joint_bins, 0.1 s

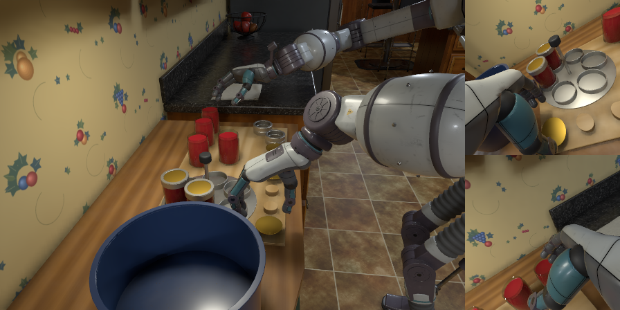R joints 86 34 -82 109 13 -57 135, 783 82 148, 35 73 -58, 90 -43 0, 78, tips 21 9 153, 30 107 154, 6 107 154. L joints 114 101 -114 131 37 -57 74, 495 522 77, 3 0 -100, -91 -42 -3, 78, tips 21 -8 153, 34 -107 155, 9 -107 155. Torso joints 494. Base. Camera 312 1083 551, 36 -79 -50, -92 -40 -4

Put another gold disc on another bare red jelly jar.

127 128 128 128 128 128 128 166 128 128 128 128 128 128 128 128 128 135 128 119 128 126 126 130 168 128 128 128 128 128 128 128 128 128 129 128 128 128
